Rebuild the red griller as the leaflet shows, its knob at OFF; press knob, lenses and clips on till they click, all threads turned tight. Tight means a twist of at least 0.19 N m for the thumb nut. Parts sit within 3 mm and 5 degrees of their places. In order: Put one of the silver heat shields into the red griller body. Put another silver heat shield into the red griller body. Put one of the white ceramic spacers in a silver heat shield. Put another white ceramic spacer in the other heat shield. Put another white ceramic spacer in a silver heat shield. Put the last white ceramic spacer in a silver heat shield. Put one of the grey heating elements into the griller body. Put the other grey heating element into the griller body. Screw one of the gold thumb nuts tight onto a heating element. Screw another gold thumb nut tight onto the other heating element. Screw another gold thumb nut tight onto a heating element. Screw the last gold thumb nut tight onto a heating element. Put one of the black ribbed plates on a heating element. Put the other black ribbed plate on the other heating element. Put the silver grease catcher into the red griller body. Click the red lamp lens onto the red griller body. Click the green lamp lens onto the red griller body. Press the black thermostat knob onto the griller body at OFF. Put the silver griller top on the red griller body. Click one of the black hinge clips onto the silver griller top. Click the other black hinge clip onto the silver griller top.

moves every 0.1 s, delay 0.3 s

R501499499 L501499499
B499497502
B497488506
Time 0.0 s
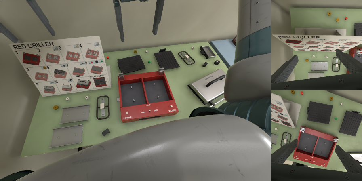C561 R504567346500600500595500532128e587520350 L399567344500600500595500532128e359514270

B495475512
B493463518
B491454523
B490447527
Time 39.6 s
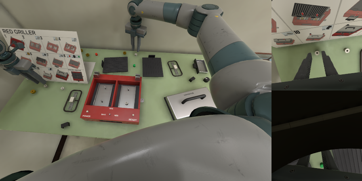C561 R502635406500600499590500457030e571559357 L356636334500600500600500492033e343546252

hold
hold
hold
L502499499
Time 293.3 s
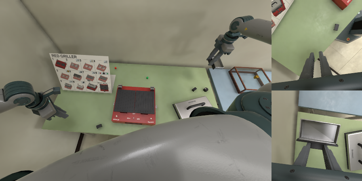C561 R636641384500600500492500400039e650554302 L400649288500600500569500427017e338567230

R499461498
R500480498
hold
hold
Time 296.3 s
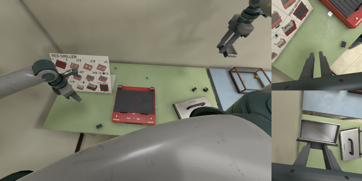C561 R636616384500600500492500400039e652549299 L412649313501600500569499427017e348572257

B496519454
B495522445
B494525438
B494528432
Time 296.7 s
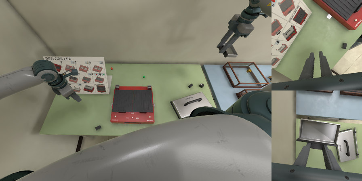C561 R636616383500600499492499400039e651549299 L412649312501600500569500427017e347572257

B494530427
B494531423
B494531422
B494531423
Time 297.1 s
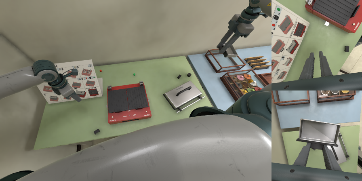C561 R636616383500600500492500400039e651549299 L412649313501600500569499427017e347572257

B494531424
B494530427
B494527432
B495524439
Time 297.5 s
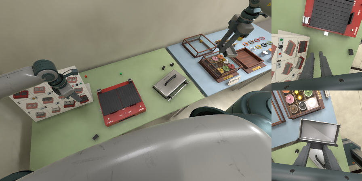C561 R636616384500600500492500400039e652549300 L412649313501600500569499427017e348572257

B496522446
B496519454
B496514464
B497510475
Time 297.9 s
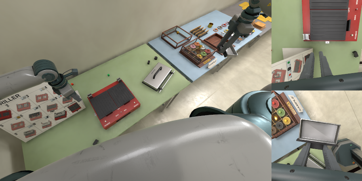C561 R636616384500600500492500400039e652550300 L412649313501600500569499427017e348572258

B499506486
hold
hold
hold
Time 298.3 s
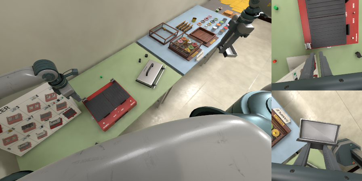C561 R636616384500600500492500400039e652549300 L412650313501600500569499427017e348572258

hold
hold
hold
hold
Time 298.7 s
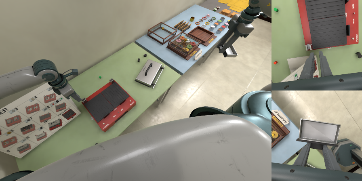C561 R636616384500600500492500400039e652549299 L412650313501600500569499427017e348572257

hold
hold
R489502493500495500500
R476507486500490500500
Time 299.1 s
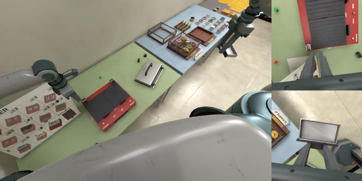C561 R636616383500600500492500400039e652549300 L412649313501600500569500427017e348572257

R459513477500483500500
R447518471500478500500
R440521467500475500500
R437522466500473501500
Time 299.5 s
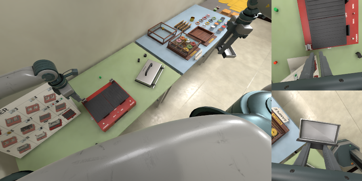C561 R633617382500600500497500400039e652549298 L412649313501600500569499427017e348572257

R437522465499473501500
R437522465499473501500
R437523465499473501500
R437523465500473501500
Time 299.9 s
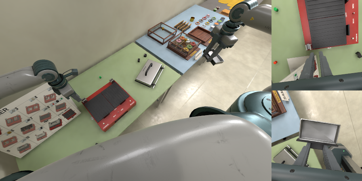C561 R613625371501600500527500404039e653550297 L412649313501600500569499427017e348572257

R438523464500473501500
R439522463500473501500e482514528
R440522462499473500500e479517532
R441522461499473500500e475519535
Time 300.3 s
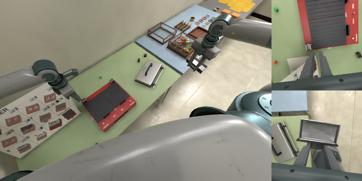C561 R590634359501600500558500418039e651553301 L412649313501600500569499427017e348572257

R442523459499473500500
R442523459500473501500
R443522457500473501500
R444522456500473501500
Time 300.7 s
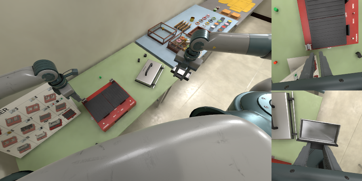C561 R568642346501600500582499442039e644559312 L412649313501600500569500427017e348572257

R446522455500473500500e450536537
R446523454500474500500e444537536
R447523453500474500500
R447523452500473500500
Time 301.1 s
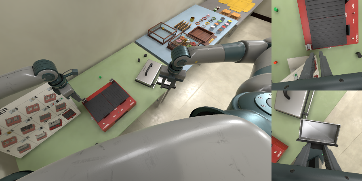C561 R548651331500600500596500474039e631570325 L412649313501600500569500427017e348572257

R448522451500473501500
R449522451499473501500
R450523451499474500500
R451523451500474500500
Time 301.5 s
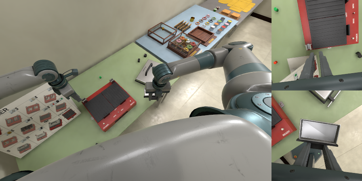C561 R528660315501600500600499507039e609585337 L413650313501600500569500427017e348572257

R452523452500474501500
R454523455500475501500
R460525460500479501500
R468528467500483500500
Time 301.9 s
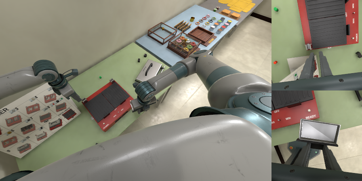C561 R510669297501600500592499540039e581601341 L413650313501600500569499427017e348572257

R479530478500488501500
R489531487500493501500
R496526495
R500520498
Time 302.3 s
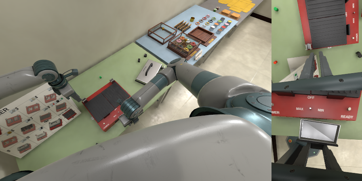C561 R495678283501600500577499564039e558611338 L413650313501600500569499427017e349572257

R501511499
hold
hold
hold
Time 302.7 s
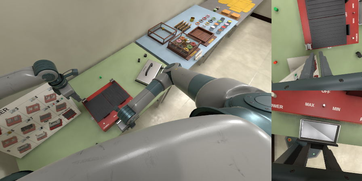C561 R491689280500600500573500568039e555616335 L413650313501600500569499427017e349572257

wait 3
R502499500
R503499501
hold
hold
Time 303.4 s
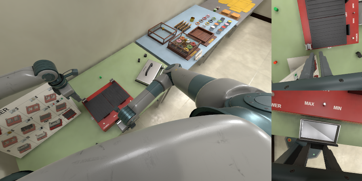C561 R491690279500600500573500568039e555616334 L413650313501600500569499427017e349572257

hold
hold
R501500500
R500501501500499500500
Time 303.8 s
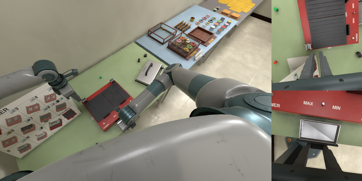C561 R492690280500600500573500568039e556616334 L413650313501600500569499427017e349572257

R499501502
R497500503
R496499503
R496499504
R496499504
R497499505
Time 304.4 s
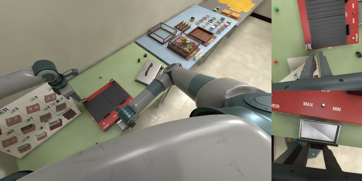C561 R491690281501600500573500569039e555615335 L413650313501600500569499427017e349572257

R496499506
R502499500
hold
hold
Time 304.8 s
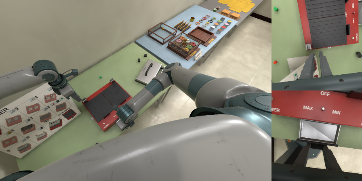C561 R490690282501600499573500568039e554615335 L413650313501600500569499427017e348572258

hold
hold
hold
R503500497
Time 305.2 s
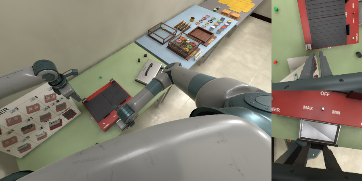C561 R490690282500600500573500569039e555615335 L413650313501600500569499427017e349572257

R506500494
R508499492
R508499492
hold
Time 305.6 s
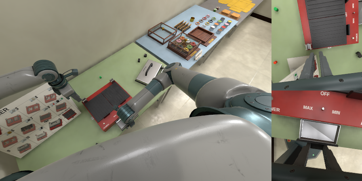C561 R490690282500600500573500569039e555615335 L413650313501600500569499427017e349572257

hold
hold
hold
hold
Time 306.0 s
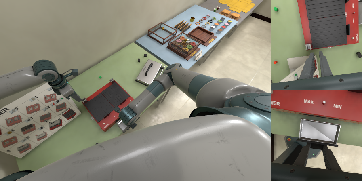C561 R492690279500600500572500569039e556616334 L413650313501600500569499427017e349572257

R501500500
R500500501500499501500
R499500502
R497500503
R496500504
R496499504
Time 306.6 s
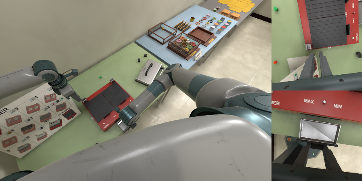C561 R492691279500600500572500569039e556616334 L413650313501600500569499427017e349572257

R496499504
R497499504
R497499505
R497499505
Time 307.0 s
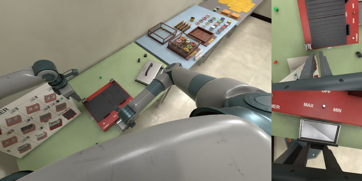C561 R491691281500600500572500569039e556615335 L413650313501600500569499427017e349572257

R501499500
hold
hold
hold
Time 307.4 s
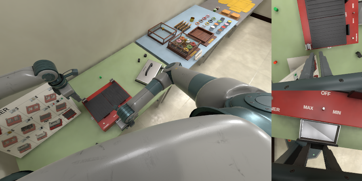C561 R490691282500600499572501569039e555615336 L413650313501600500569500427017e348572258

hold
hold
R504499498
R506499495
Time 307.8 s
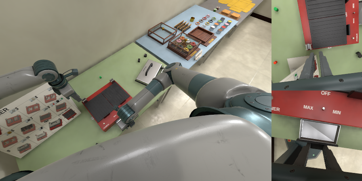C561 R490691282500600500572500569039e555615335 L413650313501600500569499427017e349572257

R507500493
R507500492
hold
hold
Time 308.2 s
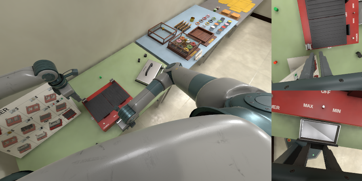C561 R491691281500600500572500569039e556615335 L413650313501600500569499427017e349572257

R502499499
hold
hold
hold
R500498499
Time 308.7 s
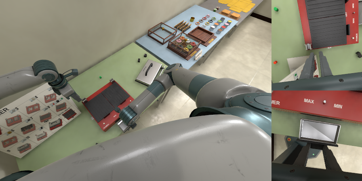C561 R492691279500600500572500569039e556616334 L413650313501600500569499427017e349572257

R500497500500501500500
R499497501
R498497503
R497498504
R496498504
R496499504
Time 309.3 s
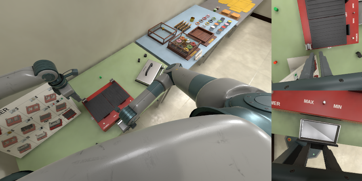C561 R492690280500600500572500569039e556616335 L413650313501600500569499427017e349572257

R496499504
R497499505
R497499505
R501499499
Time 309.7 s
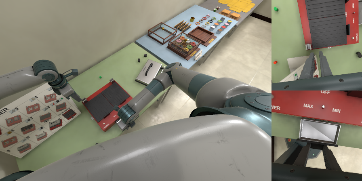C561 R490690281500600500573500569039e555615335 L413650313501600500569499427017e349572257

R502500500
hold
hold
hold
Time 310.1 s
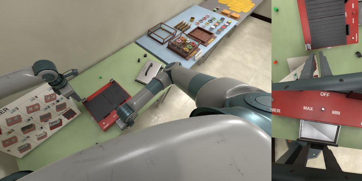C561 R489690282500600499573500568039e554614336 L413650313501600500569500427017e348572258

hold
R503499497
R506499495
R508499493
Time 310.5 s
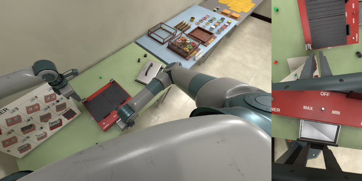C561 R490690282500600499573500569039e555614335 L413650313501600500569499427017e349572257

R507499493
R505499494
hold
hold
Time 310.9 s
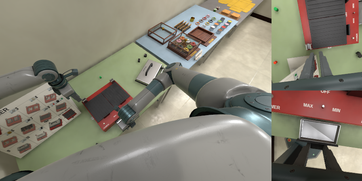C561 R491690281500600500572500569039e556615335 L413650313501600500569499427017e349572257

hold
hold
R500499500
R499499500
R498499501
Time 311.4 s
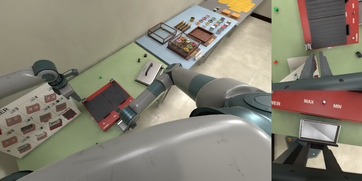C561 R492690279500600500573500569039e556616335 L413650313501600500569499427017e349572257

R497499502
R496499504
R496499504
R496499504501500500500
R497499504
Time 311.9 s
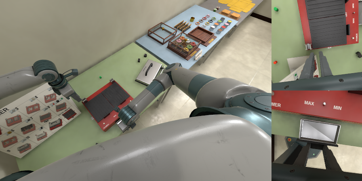C561 R491690280500600500572500569039e555615335 L413650313501600500569499427017e349572257

R497500504
R497500504
R496499504
R496499504
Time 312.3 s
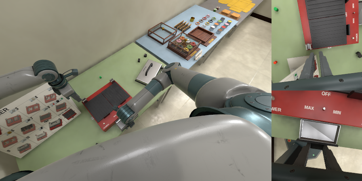C561 R489690281500600500572500569039e554615335 L413650313501600500569499427017e349572257

R497499504
R497499504
R497499505
R496499505
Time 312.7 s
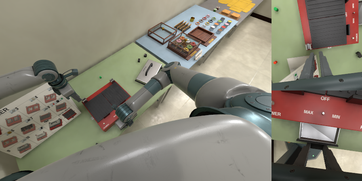C561 R488690283500600500573500569039e553614336 L413650313501600500569499427017e349572257

R496499505
R496499504
R496499504
R497499504
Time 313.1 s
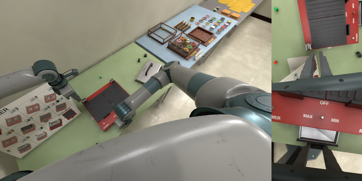C561 R486690285500600500573500569039e552613336 L413650313501600500569499427017e349572257

R497499504
R497499504
R496499504
R496499504
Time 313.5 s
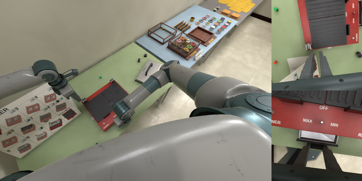C561 R485690287500600500572500569039e551612337 L413650313501600500569499427017e349572257

R497499504
R497499504
R497500504
R497500505
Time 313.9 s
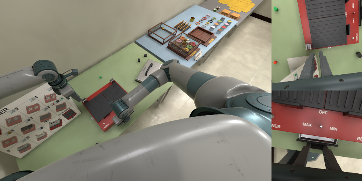C561 R483690289500600500573500569039e551611337 L413650313501600500569499427017e349572257

R497499505
R496499504
R496499504
R496500504
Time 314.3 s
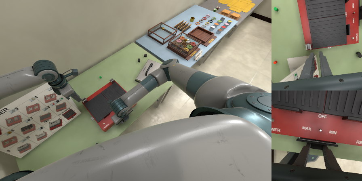C561 R481690290500600500572500569039e550611338 L413650313501600500569499427017e349572257

R497499504
R498499503
R500499501
hold
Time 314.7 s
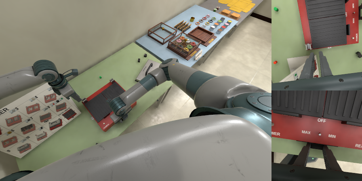C561 R480691292500600500573500569039e549610338 L413650313501600500569499427017e349572257

hold
R500499500500500500510 L496496505
L490494513500500500503
L480495526
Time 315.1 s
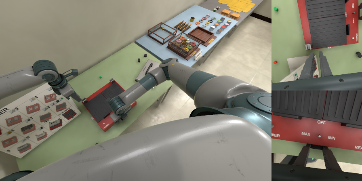C561 R479691293500600500572500569039e548610339 L413650313501600500569499427017e349572258

R501499499 L471499536
R503494498 L465503542
R505486496 L461505544500500501504
R508470497 L459506542
